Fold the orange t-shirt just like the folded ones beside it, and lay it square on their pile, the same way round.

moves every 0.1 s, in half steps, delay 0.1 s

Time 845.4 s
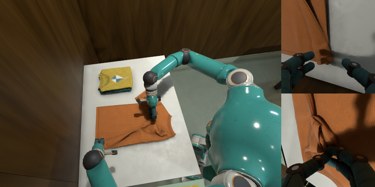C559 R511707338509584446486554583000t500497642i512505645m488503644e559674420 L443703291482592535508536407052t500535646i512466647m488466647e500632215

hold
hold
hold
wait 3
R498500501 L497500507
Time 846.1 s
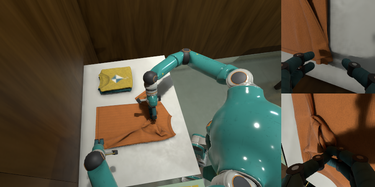C559 R511707338509584446487554583000t500497642i512505645m488503644e559674420 L443703291481592535510537408052t500535646i512466647m488466647e500632215

R498500504 L494500513
R498502504 L491500520
R496502505 L488502523
R497502507 L488502523
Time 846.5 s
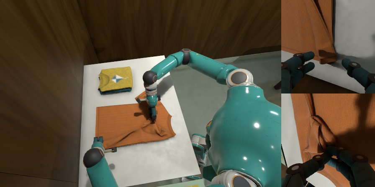C559 R510707339509584446487554583000t500497642i512505645m488503644e559674420 L441704295481592535510537408052t500535646i512466647m488466647e498633219

R497502507 L488504523
R496502505 L491506520
R496502505 L493508516
R497502507 L496514512
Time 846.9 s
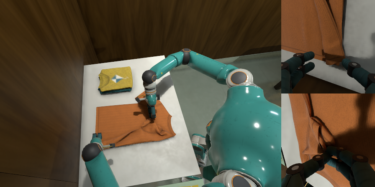C559 R510708340509584446486554583000t500497642i512505645m488503644e559674420 L439704299481592535510537408052t500535646i512466647m488466647e496634223

R495502508 L495520508
R496502505 L498518504
L499514503t500499500i500501500m500501500
R498500501 L501508495t500495499i500504499m500504499
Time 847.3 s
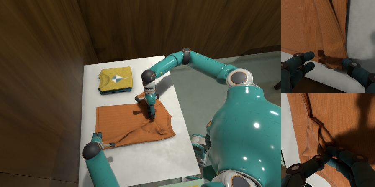C559 R509708341509584446487554583000t500497642i512505645m488503644e559674420 L438708301481592535510537408051t500535645i512466647m488466647e495636225

L502508487497498499500t500497500i500504500
R500500500 L503508482496498498500t500496499i500504499m500505499
L504506479496498498500t500490498i500509498m500510498
L503506475495498499500t500500501i500501500m500501500
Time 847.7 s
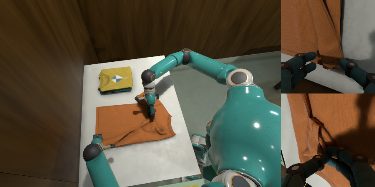C559 R509708341509584446486554583000t500497642i512505645m488503644e559674420 L439709298482593533511535407041t500529644i512470646m488470646e496636224

L505504474495496499500t500494499i500506499m500505499
L505502474496496498500t500501502i500501501m500501501
L505504474495498496500t500496500i500504500m500504500
L504502476495498499500t500488497i500510498m500510498
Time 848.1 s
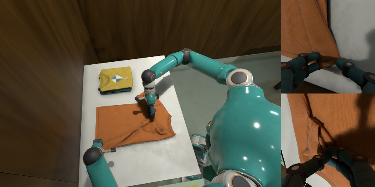C559 R509708341509584446486554583000t500497642i512505645m488503644e559674420 L440710291483594529514531406029t500522644i512475646m488475646e497635220

L503502477495498499500t500479492i500518495m500518495e506488494
L503502482t500480492i500518495m500518495e502494496
L502502487497498499500t500485494i500514496m500514496e505496492
L502502492t500515507i500493504m500492504
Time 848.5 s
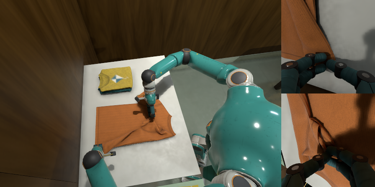C559 R509708341509584446487554583000t500497642i512505645m488503644e559674420 L441711288483595526515529405000t500503637i512491642m488491642e498634219

Lt500518508i500489505
Lt500517508
Lt500507503
hold
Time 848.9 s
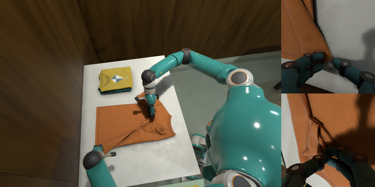C559 R509708341509584446487554583000t500497642i512505645m488503644e559674420 L441710287483595525516528405017t500517645i512483646m488483646e498633219

Lt500503501
L500500500t500504501
L500500500496504498500
L501500502492506495500t500504501
L502500503487508494500
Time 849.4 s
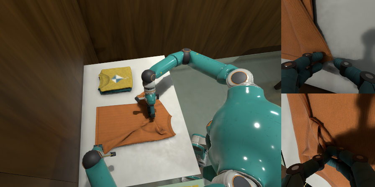C559 R509708341509584446486554583000t500497642i512505645m488503644e559674420 L441710287484596524514526404020t500519645i512482646m488482646e498633219

L502498503486510492500t500503501
L501498502486512492500
L502498503486512492500t500499500
L503498505484512493500
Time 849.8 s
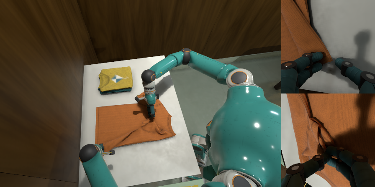C559 R509708341509584446486554583000t500497642i512505645m488503644e559674420 L442710287492599514508515401023t500522646i512482646m488482646e496633225

L502500503484512493500
L502506503486510492500
L504508502487510494500
L504508502490508495500
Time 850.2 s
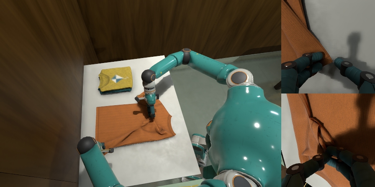C559 R509708341509584446487554583000t500497642i512505645m488503644e559674420 L443711288499600503499503400022t500520646i512482646m488482646e493634234

L502504503493504497500t500497499i500501500m500501500
L500504504t500491497i500506499m500505499
L500504504t500498499i500500501m500499500
L500502504t500492497i500505498m500505498
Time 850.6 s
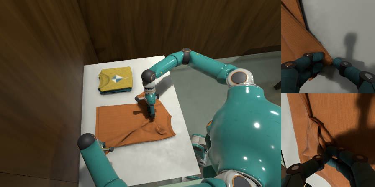C559 R509708341509584446486554583000t500497642i512505645m488503644e559674420 L443711289500600500497500400014t500516644i512484646m488484646e493634236

L500502504t500485494i500511496m500511496
L500502507t500478490i500516493m500517494
L500502507
L500500507i500510496m500511496
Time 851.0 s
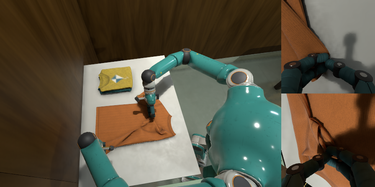C559 R509708341509584446487554583000t500497642i512505645m488503644e559674420 L443712290500600500497500400000t500501638i512494642m488495642e492635237

L500500504t500492497i500510497
L500500504m500507498
L500500504m500507498
Lt500490495i500511496m500508497
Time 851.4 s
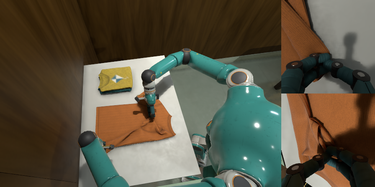C559 R509708341509584446487554583000t500497642i512505645m488503644e559674420 L443712291500600500497500400000t500500639i512496643m488498642e492635238

Lm500509497
Lt500489494i500512495m500509496
L498498501
L498494504497498502500t500488494m500509496
L496488505493494504500
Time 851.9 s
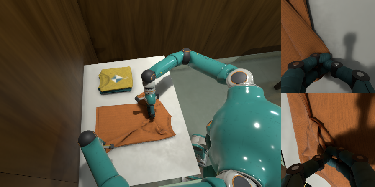C559 R509708341509584446486554583000t500497642i512505645m488503644e559674420 L443711291500600500498500400000t500500640i512496644m488498643e492635238

L497484507489492505500i500512494m500510495
L495482508489492505500t500488493i500513494
L494480509487492506500
L494478509487490506500m500511495
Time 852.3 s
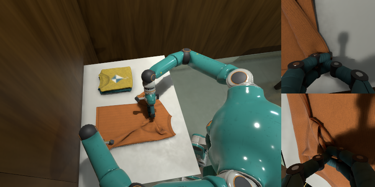C559 R509708341509584446487554583000t500497642i512505645m488503644e559674420 L442708292497600492503492400000t500499640i512496644m488499643e492633243

L495478508487490506500t500488493
L495480508488492507500i500513494
L495480508488492507500
L495482508489492505500t500487492i500514493
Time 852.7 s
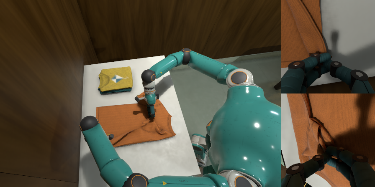C559 R509708341509584446486554583000t500497642i512505645m488503644e559674420 L441703294493598482511483402000t500499641i512497644m488499643e492630249

L497486507491494505500
L497492502495496503500
hold
hold
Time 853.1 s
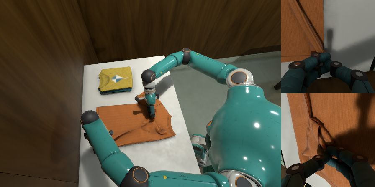C559 R509708341509584446486554583000t500497642i512505645m488503644e559674420 L440700295491597476516478404000t500499641i512497644m488499643e493629253

hold
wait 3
L500502504498500501500
L498506508494500501500
L496508512489498502500
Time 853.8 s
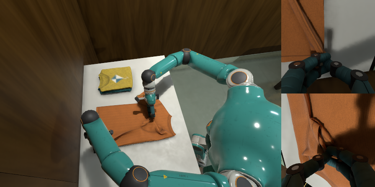C559 R509708341509584446486554583000t500497642i512505645m488503644e559674420 L440701296491596475516476404000t500499641i512497644m488499643e493630255

L496510516488498503500
L495512519489498505500
L495514522487498506500
L495512522484498505500
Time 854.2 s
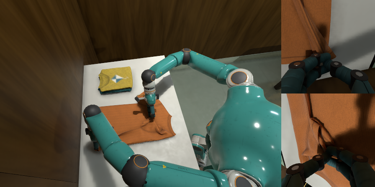C559 R509708341509584446487554583000t500497642i512505645m488503644e559674420 L439703299489594467518469407000t500499641i512497644m488499643e493632262

L495512522484498505500
L494514520486498504500
L494514520486498504500
L494512520486498504500
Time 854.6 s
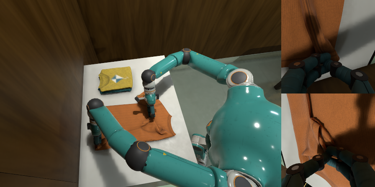C559 R509708341509584446486554583000t500497642i512505645m488503644e559674420 L437706303487589456520459411000t500499641i512497644m488499643e494637274

L495510519489498505500
L496508516490500503500
L498506508492500502500
L499504505
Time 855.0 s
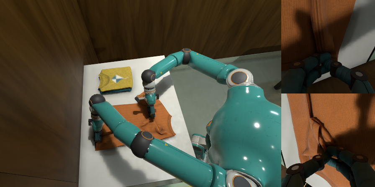C559 R509708341509584446486554583000t500497642i512505645m488503644e559674420 L436708307486585449522452415000t500499641i512497644m488499643e497645285

hold
L500500500
hold
R500498500
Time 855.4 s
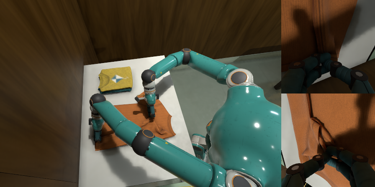C559 R509708341509584446486554583000t500497642i512505645m488503644e559674420 L436708307486584448523452415000t500499641i512497644m488499643e498646287

R501490495503500501500 L500498500502500499500
R502480487 L501494497504500500500
R501468478505500501500 L501490495506500499500
R502458473510500501500 L502486492508502498500
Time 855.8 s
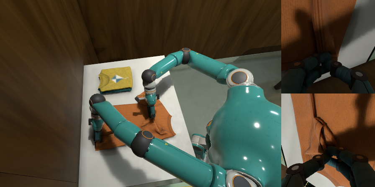C559 R509705339509585448486553584000t500497642i512505645m488503644e558673420 L436707307486585450522453414000t500499641i512497644m488499643e498645286

R503450466512500500500 L503486489508502498500
R503448458513500502500 L503484486510502497500
R505450455513500502500 L503486486511502495500
R505454455513500502500 L502488485512500497500
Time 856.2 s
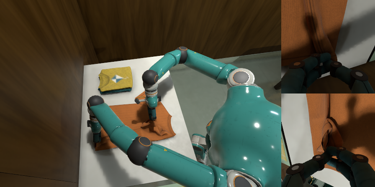C559 R510694332507589456486545588000t500497642i512505645m488503644e551666414 L437704304487589456520459411000t500499641i512497644m488500643e495639278

R505460455513500502500 L502490485511500498500
R505464455513500502500 L502490485510502497500
R505470455514500503500 L504492484511502495500
R506476452514498503500 L505494481511502495500
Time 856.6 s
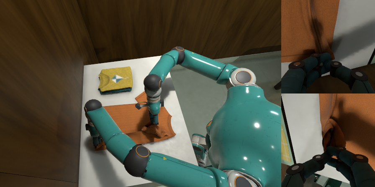C559 R511685321505594466485534593000t500497642i512505645m488503644e541655403 L438702301489593464518467407000t500499641i512497644m488500643e493633267

R506482452513498502500 L504496479511502498500
R506488452513500502500 L505498481511502498500
R507496449510500501500 L505500481508502498500
R507504446507500500500 L505502478505500497500
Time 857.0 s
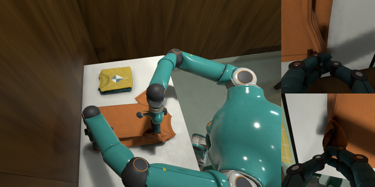C559 R512682311504597474484526595000t500497642i512504645m488503644e537650394 L439701297489595471516473405000t500499641i512497644m488500643e493631260

R509512441 L505506474
R510518435 L506510471e501492471
R511522437 L505514469e502492473
R510522443 L506514471
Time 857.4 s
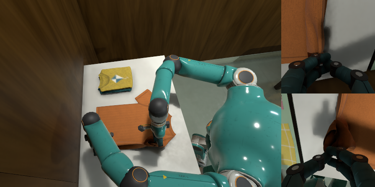C559 R514685298504597477484524596000t500497642i512504645m488503644e533649382 L440703291490596473516474405000t500499641i512497644m488500643e493630253

R506518456 L504510476
R504512472 L502508485
R500502493 L501502497
R498492515 L498494508
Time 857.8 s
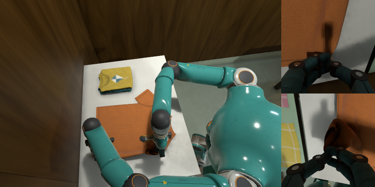C559 R515689290504597477484524596000t500497642i512504645m488503644e531650374 L441705287490596473516474405000t500499641i512497644m488500643e493629249

R495482534 L495488519
R492480545 L492488526
R491482547 L493490527
R493490546497500499500 L496494524498500501500
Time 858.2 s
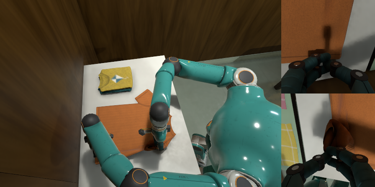C559 R514685297504597476484524596000t500497642i512504645m488503644e532649379 L439703291490596472516474405000t500499641i512497644m488500643e493629252

R494496541495500499500 L495498519497500502500
R495502538492500498500 L496500516492500502500t500492496i500510496m500507497
R494506536490500499500 L498500515490498503500t500498499i500505498m500501499
R494508536489500497500 L497500518492498502500t500504502i500500501m500496502
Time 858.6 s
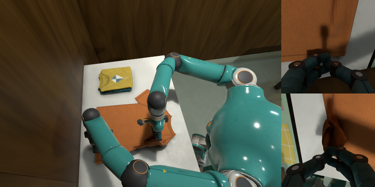C559 R513685306505596472484529594000t500497642i512504645m488503644e535651388 L439702295489594469517471406000t500499641i512496645m488499644e493630258

R494510536489500497500 L496502516492498502500t500506502i500498501m500495502
R493514535490500499500 L497504514492498502500t500506502m500495502
R495518534490500499500 L498502515492500502500
R495520534489500497500 L498502515490500503500t500505502m500495502
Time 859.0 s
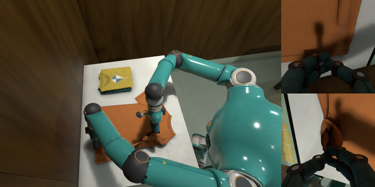C559 R511687314506593464485537592000t500497642i512504645m488503644e539656398 L438703299488592463519465408000t500502642i512495646m488498645e493632265

R495524534489500497500 L497506514490498503500t500505502
R495526534490500499500 L496508512492498502500
R496530533490500499500 L497508511491500501500
R495534531490500499500 L498508513492500502500
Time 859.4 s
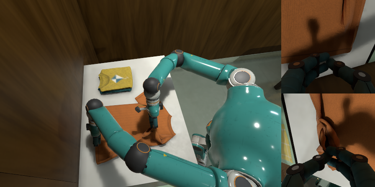C559 R510693321507590456485544588000t500497642i512504645m488503644e544663406 L437704301487589457520460411000t500506643i512494646m488494646e494636273

R495538531490500499500 L498510513492498502500t500493496i500506497m500506497
R494540529490502499500 L499512510492498502500t500484491i500513493m500513493
R495540526492502498500 L498512508492498502500t500480489i500516492m500516492
R496536521492500498500 L499510505492500502500t500486492i500512494m500512494
